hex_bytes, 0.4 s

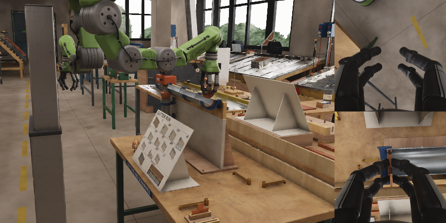R 199 246 1504, -3 100 2, -37 -3 93, 0, tips 18 -6 145, 18 7 146, -18 7 146, -18 -5 146. L -565 296 1861, 0 100 0, -97 0 23, 33, tips 19 24 146, 18 -25 147, -18 -24 147, -18 24 147. Base. Camera 647, 0 22 97, 100 -2 0

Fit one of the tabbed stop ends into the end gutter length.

7EB8178F2800800800FFF8008008008008008008008008008008008008067FE7FD800800800BC7800800800800800800800800800800800800800800800
